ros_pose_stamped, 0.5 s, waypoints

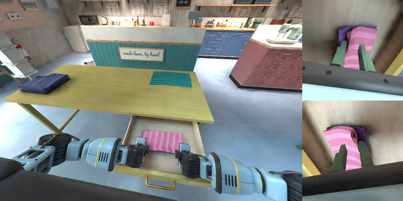R 437 -126 734, 60 1 -80, -80 1 -60, 26. L 437 98 734, 59 -1 -80, 80 2 59, 26. Base. Head 9 43. Camera 171 12 1369, 72 11 -68, 15 -99 0
right_pose: {position: {x: 0.4369, y: -0.1260, z: 0.7341}, orientation: {x: -0.669, y: 0.673, z: -0.218, w: 0.226}}
right_gripper: {position: 0.0263}
left_pose: {position: {x: 0.4369, y: 0.0984, z: 0.7339}, orientation: {x: 0.667, y: 0.676, z: 0.214, w: 0.227}}
left_gripper: {position: 0.0262}
base: {forward: 0.0000, left: 0.0000, turn_left: 0.000}
head: {pan: 0.149, tilt: 0.749}

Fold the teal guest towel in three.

right_pose: {position: {x: 0.4001, y: -0.1243, z: 0.8564}, orientation: {x: -0.706, y: 0.708, z: -0.010, w: 0.014}}
right_gripper: {position: 0.0483}
left_pose: {position: {x: 0.4004, y: 0.1234, z: 0.8568}, orientation: {x: 0.704, y: 0.710, z: 0.010, w: 0.016}}
left_gripper: {position: 0.0482}
